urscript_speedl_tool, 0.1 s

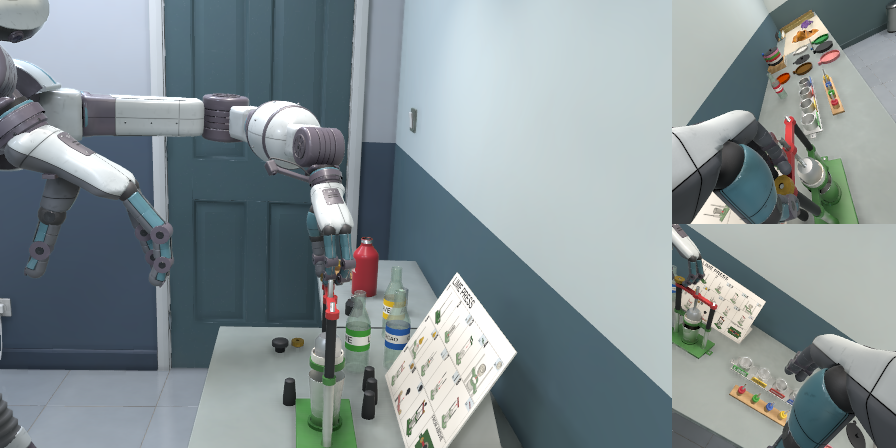R -271 257 761, 0 100 0, 100 0 6, 119, tips 21 -14 152, 30 130 154, 6 130 155. L -1 409 1221, -1 100 0, -41 -1 91, 28, tips 22 -33 152, 30 -81 154, 6 -83 154. Base. Camera 702, 1 25 97, 100 -4 0

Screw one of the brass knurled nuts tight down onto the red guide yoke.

speedl(in_tool([0.000, 0.000, 0.000, 0.00, 0.00, 0.00]), a=5) # right
rq_move(0) # right
set_thumb([0.000, 0.000, 0.000]) # right
set_index([0.000, 0.000, 0.000]) # right
set_middle([0.000, 0.000, 0.000]) # right
speedl(in_tool([0.002, -0.006, -0.001, 0.02, 0.00, -1.03]), a=5) # left
rq_move(192) # left
set_thumb([-0.011, -0.004, 0.009]) # left
set_index([0.000, 0.000, 0.000]) # left
set_middle([0.000, 0.000, 0.000]) # left
set_base([0.000, 0.000, 0.00])
